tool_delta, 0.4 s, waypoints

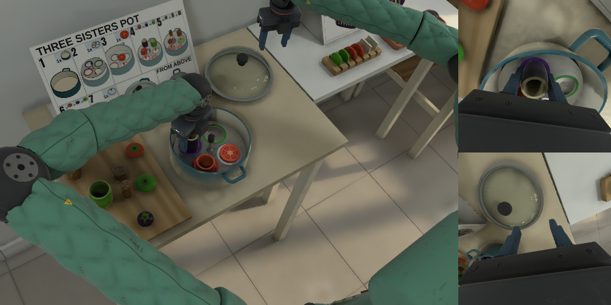R 227 956 1019, 0 100 0, 95 0 30, 58. L 4 1072 738, 0 100 0, 62 0 78, 47. Base. Camera 1917, 9 83 55, 99 -10 0

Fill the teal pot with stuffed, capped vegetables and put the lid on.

R500500500500500500500 L500500501499501500511 B500500500
